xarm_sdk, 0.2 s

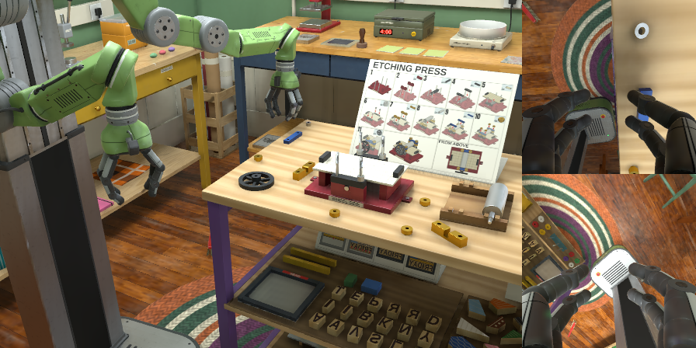R 339 -190 198, 0 0 -100, -65 -76 0, 48, tips 18 -32 146, 18 32 147, -18 32 146, -18 -32 147. L 298 665 61, -2 -10 -99, 98 -21 0, 44, tips 19 30 146, 18 -31 146, -18 -30 146, -18 30 146. Base. Camera 1020 -997 715, -40 81 -43, 91 42 -4
right.set_servo_cartesian([339.3, -190.2, 197.7, 179.9, -0.4, -40.7])
right.set_gripper_position(321)
right.move_thumb(18.3, -31.7, 146.4)
right.move_index(18.4, 31.9, 146.6)
right.move_middle(-18.4, 31.8, 146.5)
right.move_ring(-18.4, -32.0, 146.7)
left.set_servo_cartesian([297.7, 665.1, 61.1, 179.8, 5.9, 77.9])
left.set_gripper_position(297)
left.move_thumb(18.6, 29.6, 146.4)
left.move_index(18.4, -30.5, 146.2)
left.move_middle(-18.4, -29.8, 146.4)
left.move_ring(-18.4, 29.8, 146.4)
base.move(0.0, 0.0, 0.0)

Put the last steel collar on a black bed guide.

right.set_servo_cartesian([342.0, -192.2, 196.4, 179.9, -0.3, -40.7])
right.set_gripper_position(324)
right.move_thumb(18.3, -32.2, 146.3)
right.move_index(18.4, 32.0, 146.5)
right.move_middle(-18.4, 31.9, 146.4)
right.move_ring(-18.4, -31.9, 146.6)
left.set_servo_cartesian([300.8, 663.5, 60.5, 179.9, 5.9, 77.8])
left.set_gripper_position(296)
left.move_thumb(18.6, 29.9, 146.2)
left.move_index(18.4, -30.6, 146.2)
left.move_middle(-18.4, -29.9, 146.4)
left.move_ring(-18.4, 29.9, 146.4)
base.move(-15.7, 44.2, -2.8)
